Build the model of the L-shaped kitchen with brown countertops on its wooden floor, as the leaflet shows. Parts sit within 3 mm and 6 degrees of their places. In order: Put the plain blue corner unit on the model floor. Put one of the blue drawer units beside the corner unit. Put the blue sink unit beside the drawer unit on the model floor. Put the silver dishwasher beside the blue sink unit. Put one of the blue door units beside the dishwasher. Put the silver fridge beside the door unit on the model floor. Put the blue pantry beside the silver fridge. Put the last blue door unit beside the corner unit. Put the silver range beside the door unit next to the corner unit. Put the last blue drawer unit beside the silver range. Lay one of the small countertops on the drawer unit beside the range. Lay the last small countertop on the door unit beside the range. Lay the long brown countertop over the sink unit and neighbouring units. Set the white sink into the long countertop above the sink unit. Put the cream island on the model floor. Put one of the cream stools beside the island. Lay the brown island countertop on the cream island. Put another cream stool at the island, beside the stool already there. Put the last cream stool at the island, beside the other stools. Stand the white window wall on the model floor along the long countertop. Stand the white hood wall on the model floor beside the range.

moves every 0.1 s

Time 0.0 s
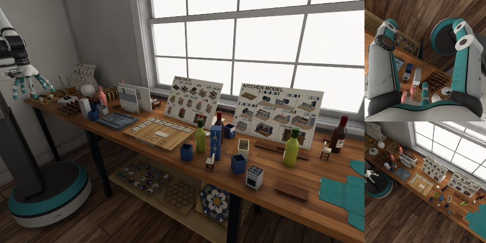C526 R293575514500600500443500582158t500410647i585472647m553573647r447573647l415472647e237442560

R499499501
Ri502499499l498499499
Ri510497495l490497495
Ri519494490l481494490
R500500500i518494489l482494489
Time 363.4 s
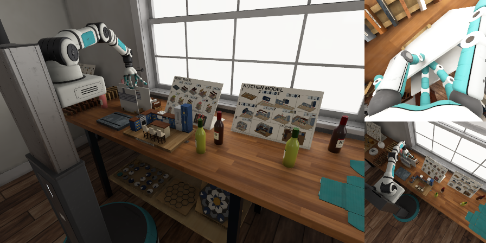C526 R401607625507598480442488420012t500486646i611464631m508511647r492511647l388463630e387506544

R501499498t500504501m497495500r503496500
Rt500504500m496495499r503495499
R500499498t500505500m495494501r504495500
Rt500500499m499499499r505495502
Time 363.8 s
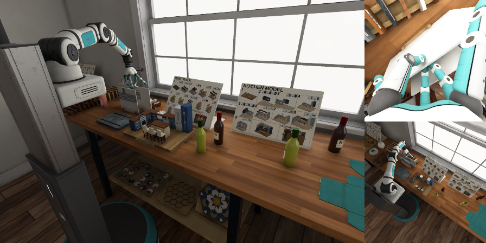C526 R401607625507598480442488420005t500489648i611464631m506508650r493508649l388463630e387506544

Rt500510494i500500499m493491493r507492494l502501502
Rt500520486i497501502m488484485r512485485l505502505
R500498499t500526481i495502504m484480481r515481478l506502505
R500492499i495502504r515481481l506502505
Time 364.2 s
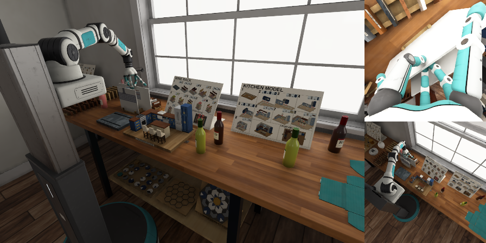C526 R401608625507598480442488420002t500491646i604466637m505507647r494507647l393465634e387506544

R501486498i497501503m486480482l506502505
R501483497t500524483i498500501l506502505
R502483496i499500500r515481483l506502504
R504483494499500500500i498501501l503501502
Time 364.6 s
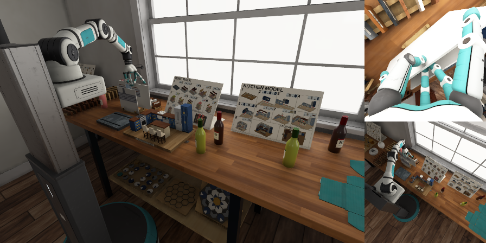C526 R401601625507598480442488420002t500491646i600468640m505507647r494507647l400468640e387502543

R506483492i495502503m485479482l502500501
R509486489498500500500i494502504l504501502
R512488486
R516492482498500500500i497501502l504501502
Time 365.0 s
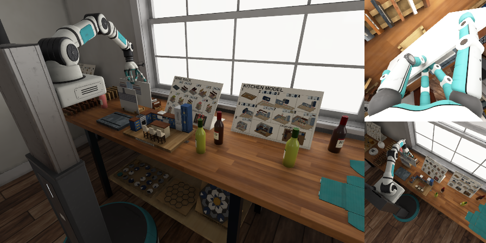C526 R405596620507597478442486420002t500492646i594470643m505507647r494507647l404469642e389496541

R519494479497500500500i499500500l504502502
R519497479l504502502
R515498483499500499500i499500500r515482484l504502502
R508499489499500499500i498501501l504501502
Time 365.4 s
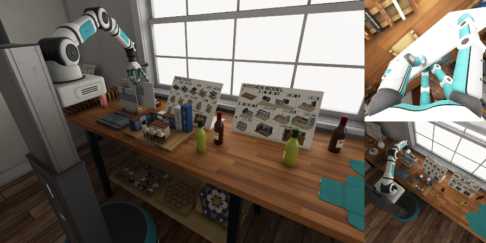C526 R412596613507597475441484420002t500492646i593470644m505507647r494507647l409471644e392489538

hold
Ri497501501
hold
B500499500
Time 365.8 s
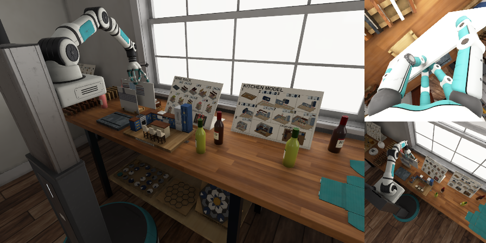C526 R412596612507597475441484421002t500492646i590471645m505507647r494507647l411471645e392489538

Ri499500500m485478481r514482484 B500491500
B500477500
B500462500
B499451500
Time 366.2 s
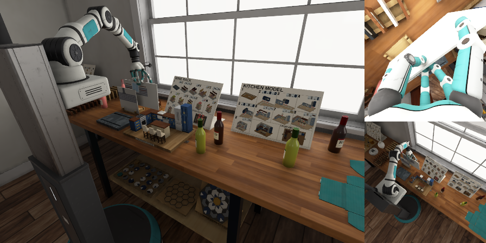C526 R422596606508596475441484421002t500492646i589471645m505507647r494507647l411471645e399488533

B499445500
R499498499 B499444499
B500449499
B500460500
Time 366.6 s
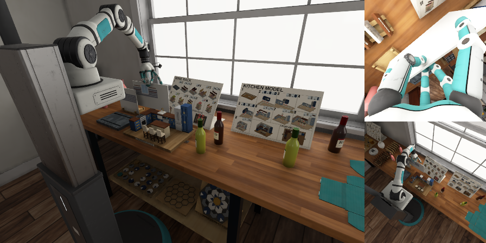C526 R441596592507597475441484421002t500492646i589471645m505507647r494507647l411471645e418489519

B500475500
Rt499524482m485477480r514483485 B500490500
hold
hold
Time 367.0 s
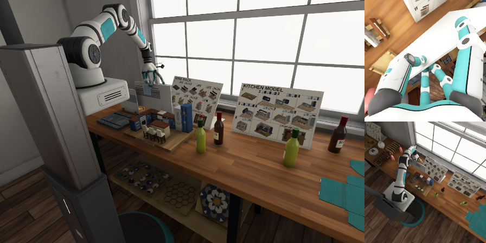C526 R443596590507597475441484421002t500492646i589471645m505507647r494507647l411471645e423489515

hold
hold
R503498496
R508497490
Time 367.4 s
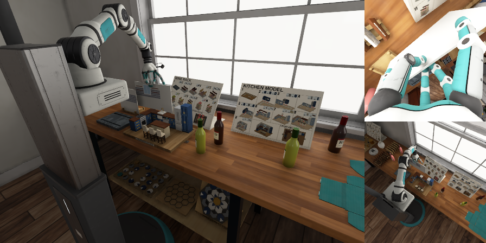C526 R444596589507597475441484421002t500492646i589471645m505507647r494507647l411471645e423489515

R516497482
R525495473499500499500t499524482m484477479r513484486
R531495466
R537494460499500499500
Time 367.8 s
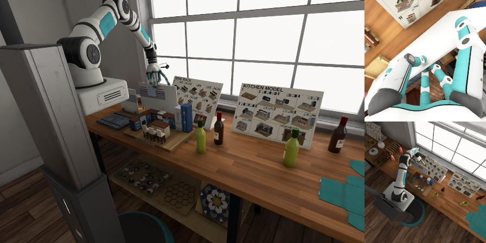C526 R455595577508596474441484421002t500492645i589471645m505507647r494507647l411471645e428481510

R541494456498500499500t499524482
R542494455498499499500t499524482
R540495457498499498500t499524482
R534497462t499524482
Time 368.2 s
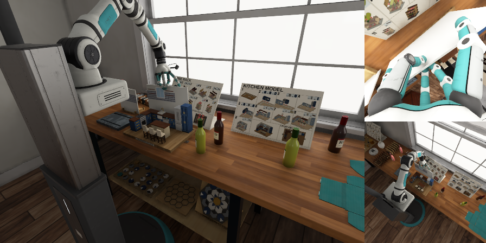C526 R473593559510595472441483421002t500492645i589471645m505507647r494507647l411471645e435471502

R528501469t499524482
R520508479t499524482r513484487
R512514487t498524482
R505511493t498524482m484476479
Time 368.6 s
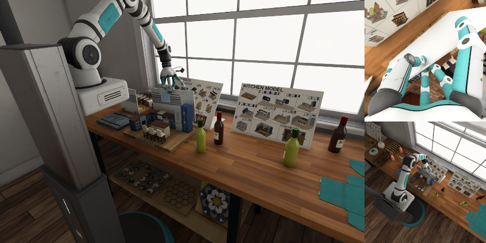C526 R480598551510595471441482421002t500492645i589471645m505507647r494507648l411471645e440470499

R501504497t498524482
Rt498524482
Rt498524482
Rt498524482m484476478r513485487
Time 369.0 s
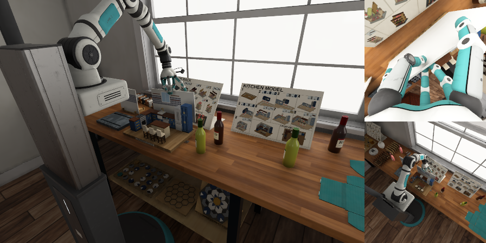C526 R480598551511595471441483421002t500492645i589471645m505507647r494508648l411471645e440471499

Rt498524482
Rt498524482
Rt498524482
Rt498524482
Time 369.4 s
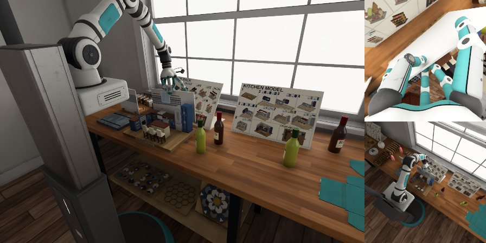C526 R480598551511595471441483421002t500492645i589471645m505507647r494508648l411471645e440471499

R500499499t498524482
Rt498524482
Rt498524482r513485488
Rt498524482
Rt498524482
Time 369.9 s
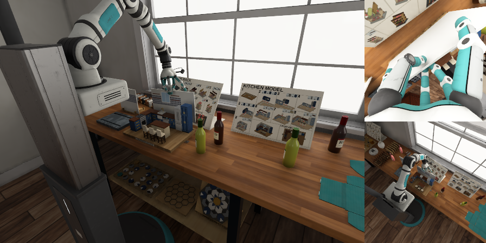C526 R480598551511595471441483421002t500492645i589471645m505507647r494508648l411471645e440471500

R499499498t498524482
R498499496499500500500t498524482
R497499495t498524482
R496500494t498524482r513486488
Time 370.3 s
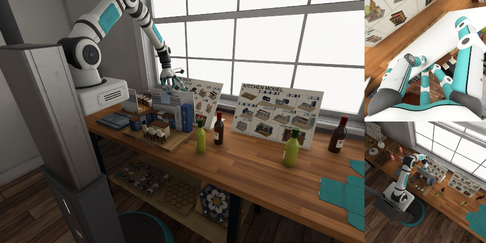C526 R479599550511595470441482421002t500492645i589471645m505507647r494508648l411471645e440471500

R496500494t498524482m483475477
R496499494499500500500t498524482
R496499495t498524482
R496500495t497524482
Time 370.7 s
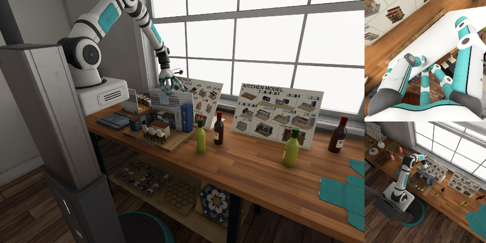C526 R477599548511595469441481421002t500492645i589471645m505507647r494508648l411471645e439470499

R497501495t497524482
R498501495499500501500t497524482
R498502495t497524482
R498502495499500501500t497524482
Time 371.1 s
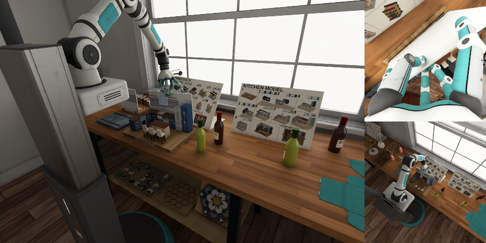C526 R476600546510594468442480421002t500492645i589471645m505507647r494508648l411471645e439470499

R499503495t497524482
R500503495t497524482
R501504496t497524481m483475476
R502503497t497524481
